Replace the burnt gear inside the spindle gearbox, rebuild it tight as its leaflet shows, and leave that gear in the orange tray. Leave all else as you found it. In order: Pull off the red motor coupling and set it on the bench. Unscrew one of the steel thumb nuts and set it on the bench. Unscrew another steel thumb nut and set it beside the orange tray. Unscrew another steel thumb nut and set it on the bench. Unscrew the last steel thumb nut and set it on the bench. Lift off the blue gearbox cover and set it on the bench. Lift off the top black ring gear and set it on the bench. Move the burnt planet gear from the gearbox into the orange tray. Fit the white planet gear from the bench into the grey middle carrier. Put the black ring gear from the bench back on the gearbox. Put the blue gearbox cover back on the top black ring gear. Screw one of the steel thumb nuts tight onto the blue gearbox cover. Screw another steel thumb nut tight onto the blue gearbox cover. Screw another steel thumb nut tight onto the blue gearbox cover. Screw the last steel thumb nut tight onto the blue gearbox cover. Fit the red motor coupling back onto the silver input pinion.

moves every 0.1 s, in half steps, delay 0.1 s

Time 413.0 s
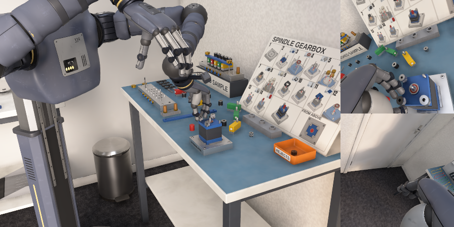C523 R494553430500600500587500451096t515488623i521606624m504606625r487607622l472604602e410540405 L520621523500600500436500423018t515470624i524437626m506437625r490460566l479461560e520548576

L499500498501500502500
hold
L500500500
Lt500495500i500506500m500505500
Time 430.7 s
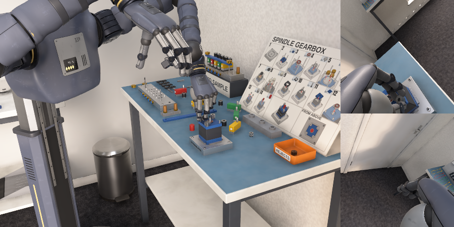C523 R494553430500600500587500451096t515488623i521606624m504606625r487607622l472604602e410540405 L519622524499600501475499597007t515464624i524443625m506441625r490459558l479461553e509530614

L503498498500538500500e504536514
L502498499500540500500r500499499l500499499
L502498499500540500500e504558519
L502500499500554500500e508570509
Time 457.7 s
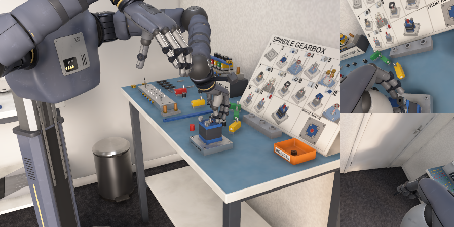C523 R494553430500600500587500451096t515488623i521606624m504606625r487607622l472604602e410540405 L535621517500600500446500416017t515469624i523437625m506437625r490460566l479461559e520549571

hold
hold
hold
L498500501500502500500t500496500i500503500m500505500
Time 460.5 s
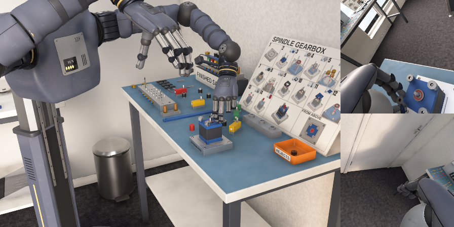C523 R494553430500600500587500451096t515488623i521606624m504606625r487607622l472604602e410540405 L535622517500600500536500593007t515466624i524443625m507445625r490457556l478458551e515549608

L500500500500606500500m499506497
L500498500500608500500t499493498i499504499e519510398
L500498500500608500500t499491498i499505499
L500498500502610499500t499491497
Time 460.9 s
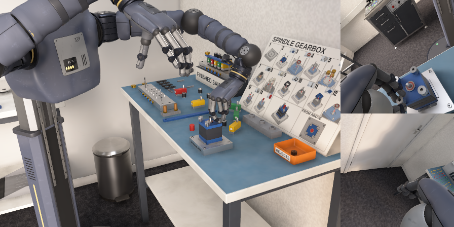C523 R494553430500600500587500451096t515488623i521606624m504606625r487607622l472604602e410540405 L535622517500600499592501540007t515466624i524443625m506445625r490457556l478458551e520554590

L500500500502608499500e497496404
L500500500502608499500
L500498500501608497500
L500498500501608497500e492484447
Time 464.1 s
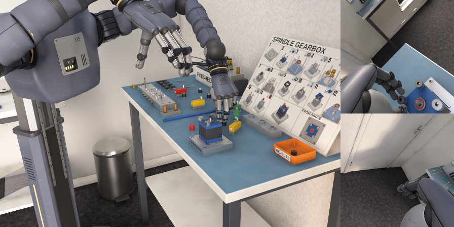C523 R494553430500600500587500451096t515488623i521606624m504606625r487607622l472604602e410540405 L535620517500600500478500598015t515469624i524438625m506439625r490457556l478458551e513538610

L497502499501448502500r500501505l500501503e500522512
L500500500500438500500r500501503l501501505e503548510
L503498501500430500500r500499504l501501504e506552506
L503498501499420498500
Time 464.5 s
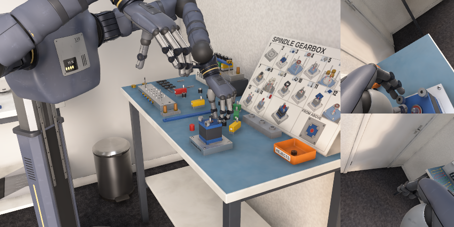C523 R494553430500600500587500451096t515488623i521606624m504606625r487607622l472604602e410540405 L535621517499600501439499579016t515469625i524437625m506438626r490459561l478460556e513542611

L502500499502406499500r500500503l500500502
L500500496502398499500l500500501e527508419
L500500496502394499500r500500502
L499500498502392499500r500501501e520508396
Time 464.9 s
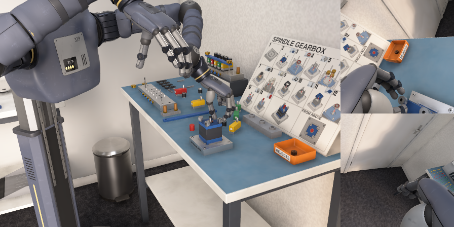C523 R494553430500600500587500451096t515488623i521606624m504606625r487607622l472604602e410540405 L535620517499600500402500519016t515469625i524437625m506438626r490459564l479461559e517547602

L499502498502392499500r500501501l500500501
L500502500503392501500e508520407
Re497492499 L498504501503392501500e502514413
L497506499503406501500e497494428
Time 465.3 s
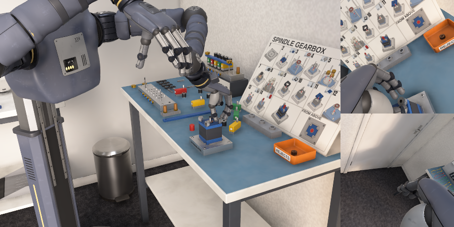C523 R494552430500600500587500451096t515488623i521606624m504606625r487607622l472604602e410540405 L535620517500600499419500441016t515469625i524438625m506438626r490460566l478461560e520551582

L499506498501436502500e495482445
L501500497501464502500
L498500501501484502500
hold
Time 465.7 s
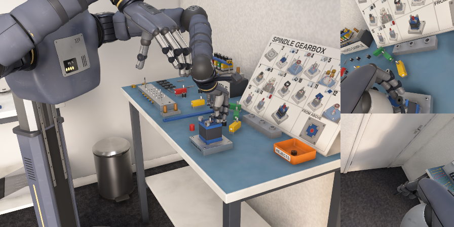C523 R494553430500600500587500451096t515488623i521606624m504606625r487607622l472604602e410540405 L535621516500600500451500413016t515469625i524438625m506438626r490460566l478461560e520549570

L501500502500500500500
hold
hold
L500500500500502500500t500496500i500503500m501504500
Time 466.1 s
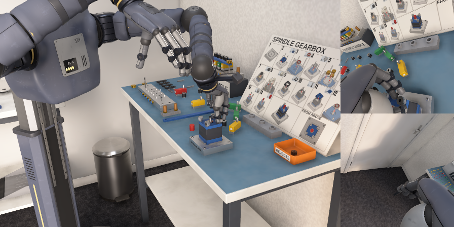C523 R494553430500600500587500451096t515488623i521606624m504606625r487607622l472604602e410540405 L535621517500600500452500412016t515469625i524438625m506438626r490460566l478461560e520549570

L500500500500506500500t500494500i500505500m501505500
L500500500500514500500t500494500i500505500m500506500
L498500501500528500500t500500499i500505500m500501500e501486513
L499500503500562500500t500498499i500502500m500502499
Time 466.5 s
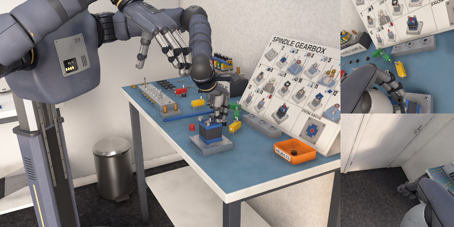C523 R494553430500600500587500451096t515488623i521606624m504606625r487607622l472604602e410540405 L535621517500600500444500417010t515466625i524442626m506441626r490460566l478461560e520549570

L499500503500592500500t500492498i499502499m500503498l500500499e501472557
L499500503498604501500t500487497i499503499m499505498r500500498l500500497
L498498501498608501500t500485496i498505498m499505498r500500497l501500497e494476585
L501498502500608500500r500500497
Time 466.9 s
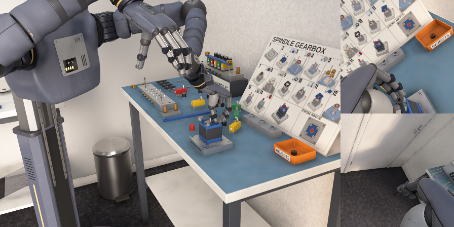C523 R494553430500600500587500451096t515488623i521606624m504606625r487607622l472604602e410540405 L535622517499600500404499471007t516465625i524442626m506443625r490460565l478461558e520544582

L501500502500608500500m500505498r500500497l501499498
L501500502497608499500t499488496i499506498r500500497l501499498e478494596
L501498502497604499500r500500497l500500498
L501500502498590501500r500500497l500500498e479484556
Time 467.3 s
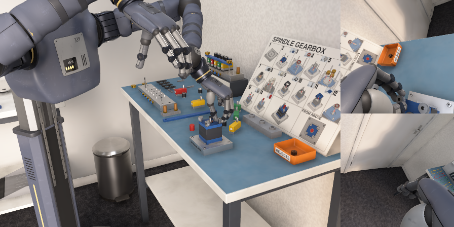C523 R494553431500600500587500451096t515488623i521606624m504606625r487607622l472604602e410540405 L535622517500600501414499551006t516464625i524442626m506443625r490460561l479460555e516541602

L501500502498574501500e486472527
L500500500498566501500t498489496i499507497r500499498l500499498
L500500500498558501500
L501498502498550501500e498488497
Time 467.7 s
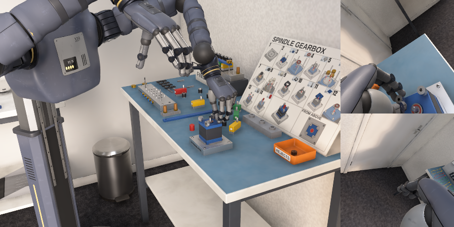C523 R494553430500600500587500451096t515488623i521606624m504606625r487607622l472604602e410540405 L535622517500600501454499589006t515464624i524443625m506442625r490460558l479459553e513536609

L503498501500546500500t500490497i499505499r499499498l500499498e501520509
L502498499500544500500
L503498501500546500500r500499499
L503500501500556500500t499489497i498506498r500498499
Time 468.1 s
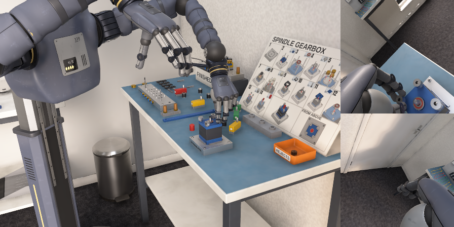C523 R494553430500600500587500451096t515488623i521606624m504606625r487607622l472604602e410540405 L535622517500600501487499599006t515464625i524443626m506443625r490459556l478458551e513539610

L500500500498564501500t499488496
L500498500498570501500
L500500500500584500500
L502500499500600500500e523528429
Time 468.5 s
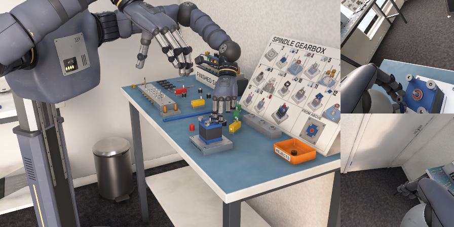C523 R494553431500600500587500451096t515488623i521606624m504606625r487607622l472604602e410540405 L535622517500600501537500593006t515464624i524442626m506442626r490457555l478458550e515549608

L502500499500606500500
L499500498500608500500e518512399
L499500498500608500500
L499500498500610500500e504504396
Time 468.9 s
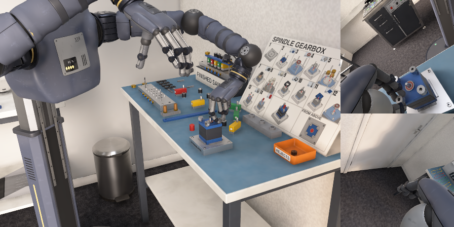C523 R494553430500600500587500451096t515488623i521606624m504606625r487607622l472604602e410540405 L535622517500600500593501538006t515464625i523443626m506443626r490457555l478458550e520554590

L499500498502610499500
L500498500502608496500e494490415
L498498501501608497500t498488496
L498500501502606499500e491484449
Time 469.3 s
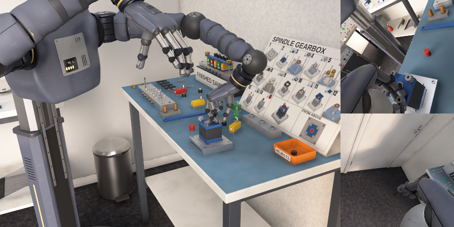C523 R494553430500600500587500451096t515488623i521606624m504606625r487607622l472604602e410540405 L535622517499600499591500458006t515464625i523443626m506443625r490457555l478458550e520554569

L498500501502584499500
L498498501502556496500
L499498503501530497500
hold
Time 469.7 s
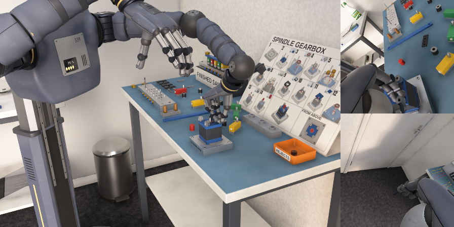C523 R494553430500600500587500451096t515488623i521606624m504606625r487607622l472604602e410540405 L535622516499600500555500417006t515465625i523443625m506443625r490457555l478458550e518552562

hold
L498498501501498497500t499490497i499505498m500504499
L498496501501494497500t499496499i500502499m500502499
L499494503501482497500t500501500i500499500m500499500
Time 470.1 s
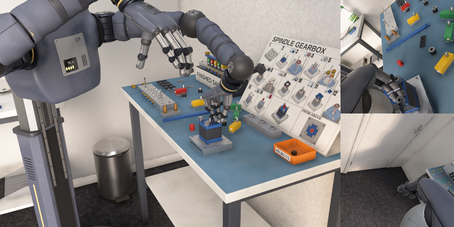C523 R494553430500600500587500451096t515488623i521606624m504606625r487607622l472604602e410540405 L535622517499600500554500416007t515465625i523443625m506443626r490457555l478458550e518552562

L501494502501464497500t500502500i500498500m500498500
L501494502501434497500t500502500i500497500m500497500e506506518
L501496502500408500500t500503500i500496500m500496500
L501500502500396500500t500503500e508508553
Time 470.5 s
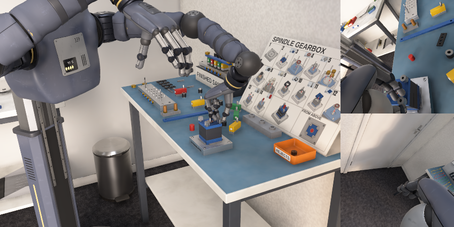C523 R494553430500600500587500451096t515488623i521606624m504606625r487607622l472604602e410540405 L535620517500600500582500443013t514468625i524440625m506440626r490457555l478458550e519553564

L502502503500392500500r500502502l500501502
L502500503500392500500t501500500i500499500r500501503l500501503e505502588
L499500503499392498500r500502507l501502506
L498498501499392498500l500501503e494490605
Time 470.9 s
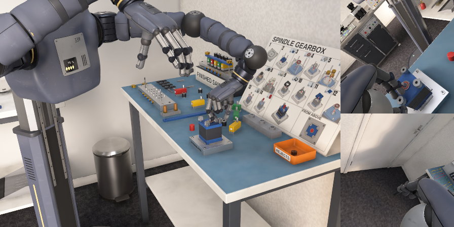C523 R494553430500600500587500451096t515488623i521606624m504606625r487607622l472604602e410540405 L535621517500600501598500520017t515470625i524438625m506438626r490458558l478459553e520554579

L498498501499392498500t500499499r500501503
L499500503499392498500r500500502l500500502e480482597
L499500503497396499500r500500502
L498500501497406499500r500500502
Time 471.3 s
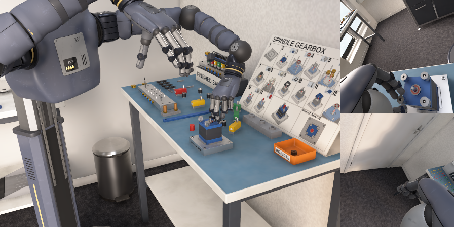C523 R494553430500600500587500451096t515488623i521606624m504606625r487607622l472604602e410540405 L535621517500600502552499585016t515469624i524437625m506438626r490460563l478460557e518551601

L497500499499414498500r500500502l500500502e481458543
L499500498499424498500e487436517
L499498498499438498500l501500501
L497498499500448500500e495460499
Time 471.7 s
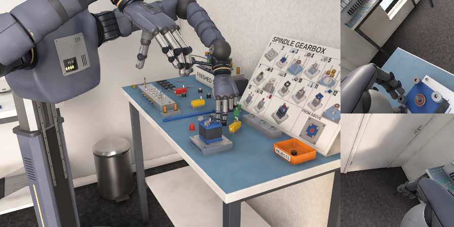C523 R494553430500600500587500451096t515488623i521606624m504606625r487607622l472604602e410540405 L535621517500600501492499600016t515469624i524437626m506438626r490460566l478460559e514542610

L496500500498452501500l501501501e497486502
L497500499500450500500e499512510
L498500501500442500500e500538516
L502500499500434500500e505552504
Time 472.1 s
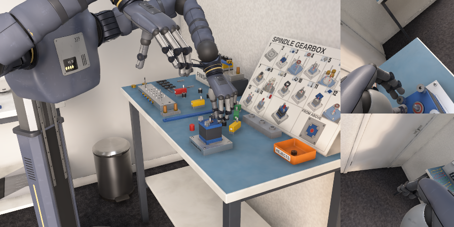C523 R494553430500600500587500451096t515488623i521606624m504606625r487607622l472604602e410540405 L535621517499600501456499590016t515469624i524437626m506438626r490460566l479461560e513538611

L502500499500428500500m500500499
L502498499501414497500
L501498497501400497500
L501500497500392500500e526512410
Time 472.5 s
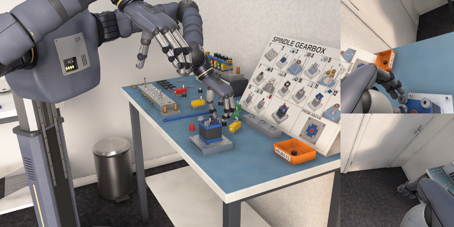C523 R494553431500600500587500451096t515488623i521606624m504606625r487607622l472604602e410540405 L535620517500600500412500548016t515469624i524437626m506438625r490460566l479461560e515547608

L499502498500392500500
L499502498503392501500e518510397
Re503502501 L499502498503392501500
L499502498503394501500e504520407
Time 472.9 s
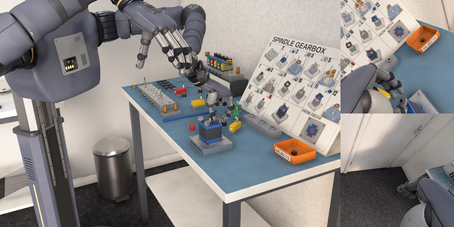C523 R494553430500600500587500451096t515488623i521606624m504606625r487607622l472604602e410539405 L535620517500600499405500468016t515469624i524437626m506438625r490460566l479461560e520550589

Re503504501 L498506501504396502500e499496415
L498504501503420501500e496476433
L499502498502448499500e495478456
L500500500501474502500
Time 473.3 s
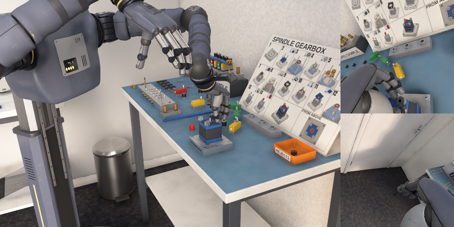C523 R494553430500600500587500451096t515488623i521606624m504606625r487607622l472604602e410541405 L535622517501600500445500416017t515469624i524437626m506438625r490460566l479461560e520549572

hold
hold
L500500500500500500500
hold
Lt500498500i500504500m500502500
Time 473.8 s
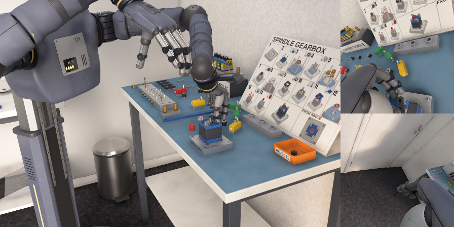C523 R494553430500600500587500451096t515488623i521606624m504606625r487607622l472604602e410540405 L535622517500600500452500412017t515469624i524437626m506438625r490460566l479461560e519548569

L498500501500502500500t500496500i500505500m500504500
L500500500500506500500i500506500
L500500500500514500500t500501500i500506500m500504500
L500500500500526500500i500506500m500504500
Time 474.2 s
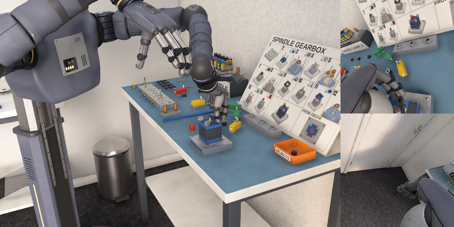C523 R494553430500600500587500451096t515488623i521606624m504606625r487607622l472604602e410540405 L535622517500600500449500414011t515467624i524442626m506441625r490460566l479461560e520548570

L501500502500556500500i500501499m500504500e501478530
L498500501500590500500t500496499i499504498m500500499
L497500502498604501500t501490498i499504498m500501499r500500498l500499498e500476574
L498500501498606501500t501487497i498507498m500503498r500500497l500500497
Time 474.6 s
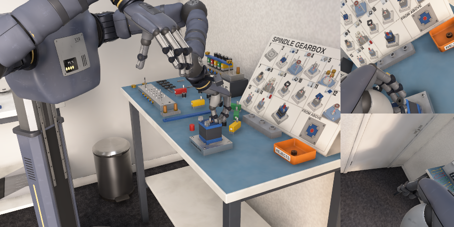C523 R494553430500600500587500451096t515488623i521606624m504606625r487607622l472604602e410540405 L535622517500600501413500451009t515468624i524444626m506443625r490460566l479461560e520545576

L498500501500608500500t500490497m500504498r500500497l501500497e490480594
L499500503500608500500t500490497i498509497m500504498r500500497l501500497
L499500503498608501500r500500497e478492596
L499500503498606501500r500500497l500500498
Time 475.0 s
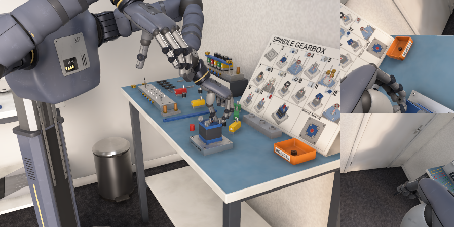C523 R494553430500600500587500451096t515488623i521606624m504606625r487607622l472604602e410540405 L535622517500600501405500530006t515465624i524444626m506444624r490460562l479461556e518541596

L499500503498590501500r500500497l500500498e480488560
L499500503498574501500e486472527
L498500501499566503500r500499498l500499498
L499500503499558503500
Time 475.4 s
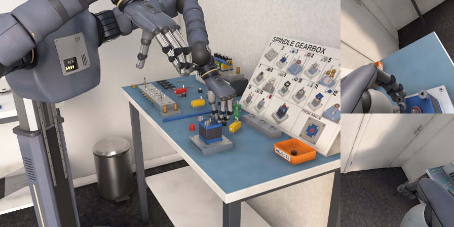C523 R494553430500600500587500451096t515488623i521606624m504606625r487607622l472604602e410540405 L535622517500600501444499583006t515465624i524444626m506443625r490460559l479460553e514537608

L501500502498548501500
L501500502500542500500m500505498r499499498l500499499e501512506
L501498502500542500500e503548521
L502500503498544501500t502495499i498507498m500503499r500499499l500499499
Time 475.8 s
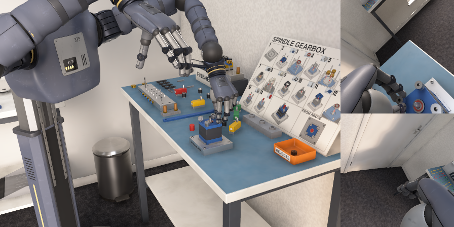C523 R494553430500600500587500451096t515488623i521606624m504606625r487607622l472604602e410540405 L535622517500600501478499597006t514465624i524445626m506443625r490459557l478459552e513534608

L502500503498550501500t502493498i498507497m500504498r500498499
L501500502500560500500t501492498i498508497
L500500500500568500500t501490497i498509496m500504498
L500500500500580500500i498509497
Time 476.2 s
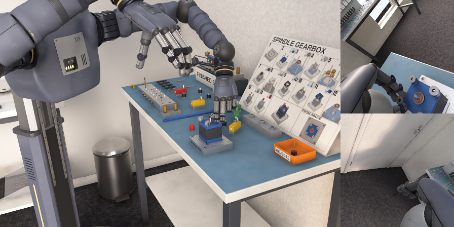C523 R494553430500600500587500451096t515488623i521606624m504606625r487607622l472604602e410540405 L535622517500600500519500598007t515466624i524444626m506444624r490457556l478458551e514546610

L501500502500594500500e522528434
L500500500500604500500
L500500500500608500500e520514400
L500500500500608500500
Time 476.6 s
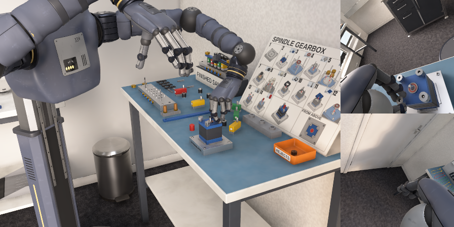C523 R494553430500600500587500451096t515488623i521606624m504606625r487607622l472604602e410540405 L535622517500600500580500561006t515466624i524445626m506444624r490457556l478458551e518553597

L500500500502608499500
L502500499502608499500e500500398
L502500499502608499500
L500498500502608499500e492488426
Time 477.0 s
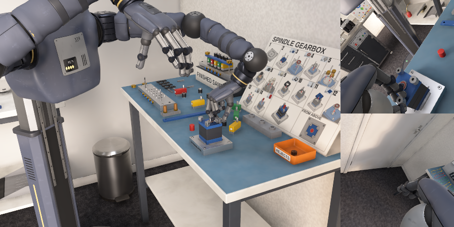C523 R494553430500600500587500451096t515488623i521606624m504606625r487607622l472604602e410540405 L535622517499600499599501483006t515466624i524445626m506444624r490457556l478458551e520555575

L500500500501610497500
L501500497501594497500
L501498497502564499500e494486478
L500498500501534497500
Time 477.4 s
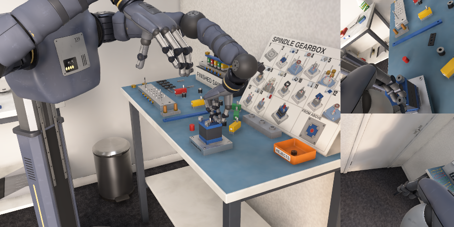C523 R494553430500600500587500451096t515488623i521606624m504606625r487607622l472604602e410540405 L535622517499600500562500422006t515466624i524445626m506444624r490457556l478458551e519553563

L500500500501514497500
Lt501492498i498508497m500502500
Lt501494498i498507497m500501500
hold
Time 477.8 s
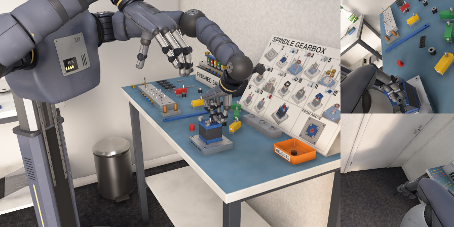C523 R494553430500600500587500451096t515488623i521606624m504606625r487607622l472604602e410540405 L535622517499600500553500415007t515466624i524445626m506444625r490457556l478458551e518551562

L502498499t500496499i499503499
L502496499500498500500t500499500i500500501m500500499
L500494500500488500500t500501500i500499500m500499500
L501494502500474500500t500503500i500498500m500498500
L501496502500450500500t500504500i500497499m500497500e504506511
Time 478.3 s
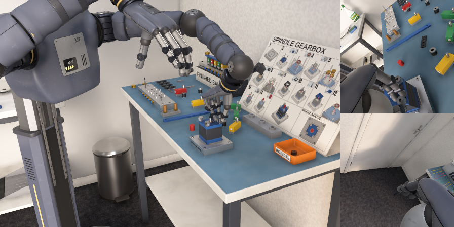C523 R494553430500600500587500451096t515488623i521606624m504606625r487607622l472604602e410540405 L535621517500600500557500418009t515467624i525443627m506442625r490457556l478458551e518551562

L501498502500420500500m500497500
L501498502500400500500t501500500e508508546
L501500502500394500500t500499500i499496500m500498500r500502504l501502502
L501498502500392500500l501502505
